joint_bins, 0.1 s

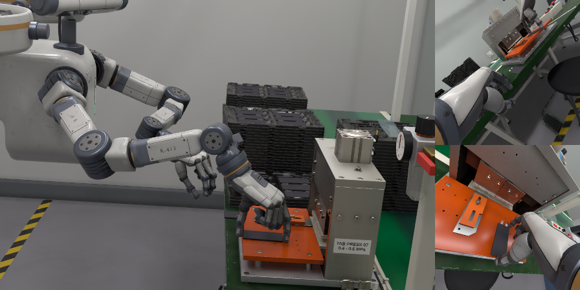R joints 52 59 -27 65 54 -69 6, 543 -483 62, 2 -3 -100, 97 -25 3, 55, tips 14 -1 125, 15 94 125, 6 44 71, -10 40 63, -22 39 57. L joints 68 10 -98 113 1 -74 84, 409 -151 19, 40 -24 -88, -75 47 -47, 22, tips 15 -29 124, 23 -65 125, 6 -65 125, -10 -40 66, -21 -39 59. Torso joints 413. Camera 416 -1742 620, 2 96 -29, 100 0 6

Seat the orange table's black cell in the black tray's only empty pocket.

127 128 127 132 123 126 139 106 128 128 128 128 128 128 128 128 128 128 128 127 128 128 128 128 128 128 128 128 128 128 58 128 128 128 128 128 128 128 128 128 128 128 128 128 128 128 128
